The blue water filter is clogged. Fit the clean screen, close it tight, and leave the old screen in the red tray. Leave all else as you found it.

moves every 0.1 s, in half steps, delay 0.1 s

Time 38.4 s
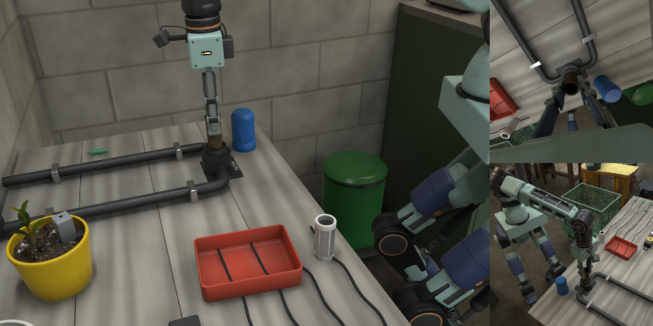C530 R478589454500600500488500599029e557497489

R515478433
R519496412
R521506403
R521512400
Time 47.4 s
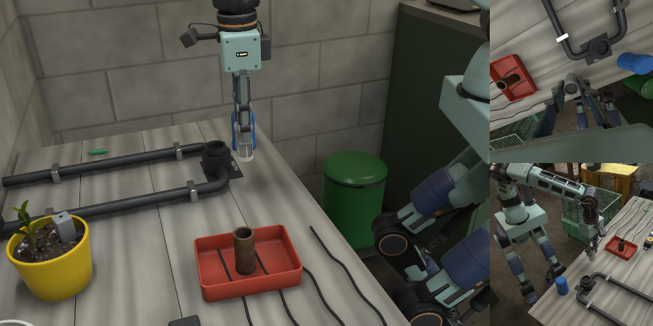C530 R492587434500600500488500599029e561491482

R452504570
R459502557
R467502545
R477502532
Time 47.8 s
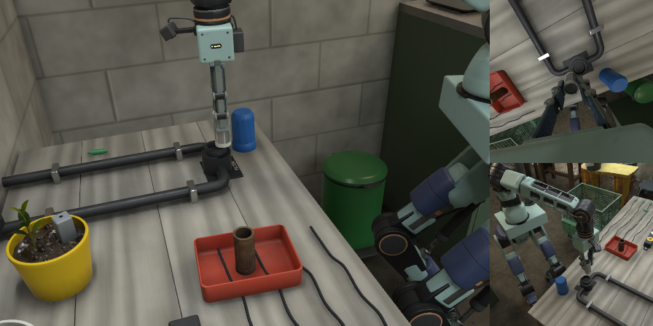C530 R481588450500600500488500599029e557497489

R484500521
R493500511
hold
hold
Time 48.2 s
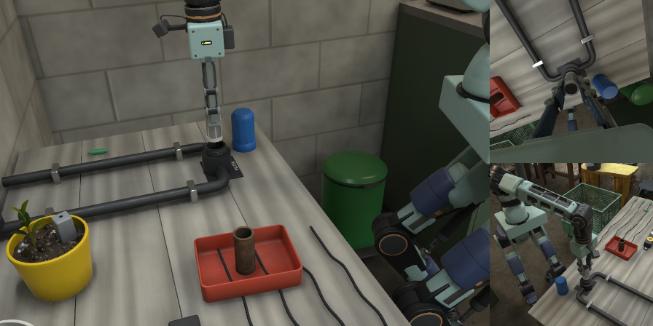C530 R478588455500600500488500599029e556498490

hold
R499510498
R499518498
R499524498
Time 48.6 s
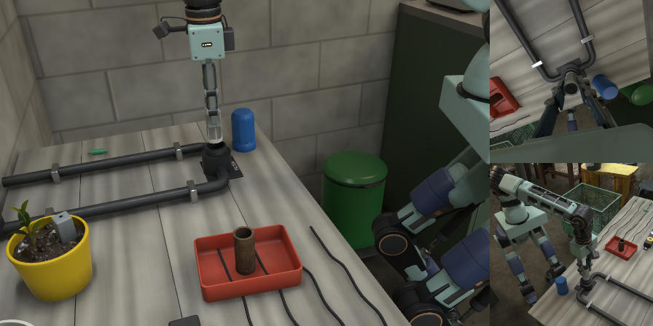C530 R478590454500600500488500599029e556499490

R500522500
R500522500
R500522500
R500526500
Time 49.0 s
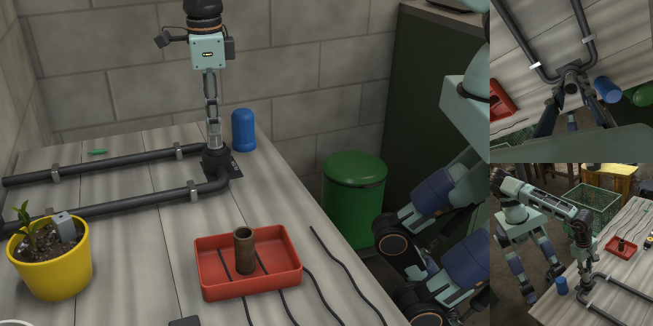C530 R478594454500600500488500599029e555500490

R500526500
R500520500
hold
hold
R500512500
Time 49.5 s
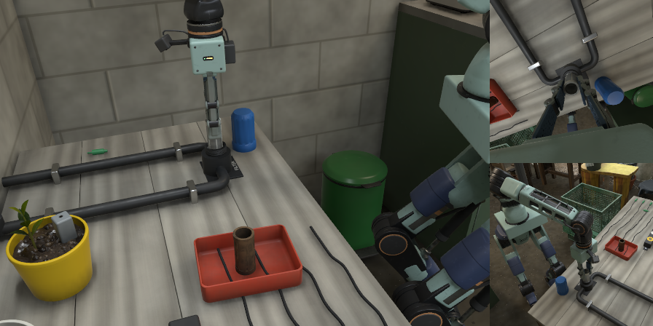C530 R478595454499600500488500599029e555501490

R500504500
R500500500
R500498500
R500496500
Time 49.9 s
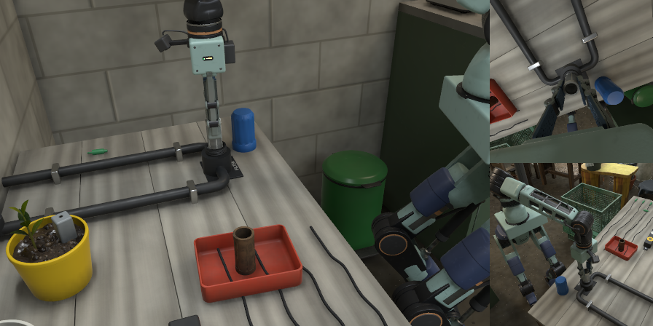C530 R478595454500600500488500599029e555501490

hold
hold
R500496500500500500540
R500496500500500500540
R500498500500500500540
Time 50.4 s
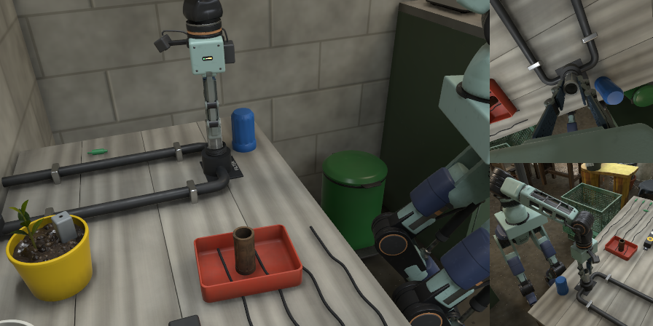C530 R478595454500600500488500599034e555500490

R500502500500500500538
hold
hold
hold
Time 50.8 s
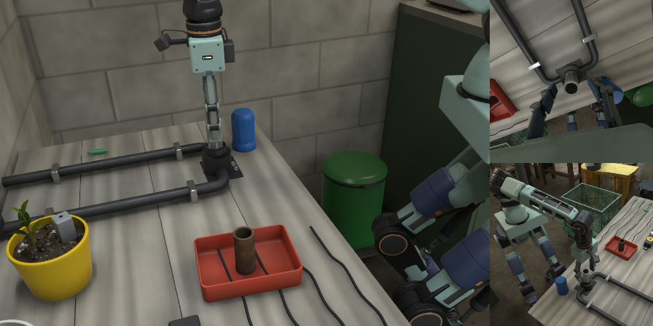C530 R478595454500600500488500599076e555501490

hold
R502488499
R502468499500504500500
R503448503500508500500
R504438507500510500500
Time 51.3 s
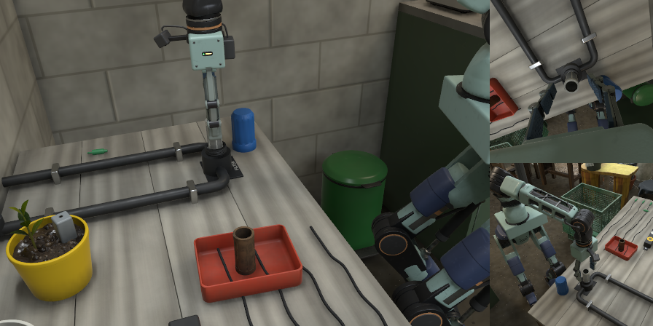C530 R478590454500600500490500600076e556498490

R512446524500510500500
R525472547500510500500
R536496566500510500500
R541512575500510500500
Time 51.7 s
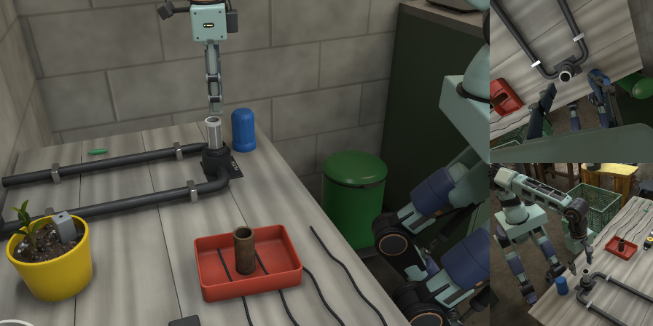C530 R482581461499600500498500600076e564492494

R538520572499510498500
R535524565500508497500
R526528551502504499500
R519530536500502500500
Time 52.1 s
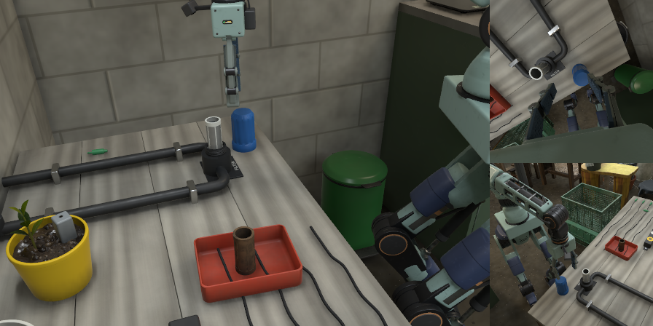C530 R490586476500600500504500600076e571488501

R511530522
R506526511
R503516503
hold
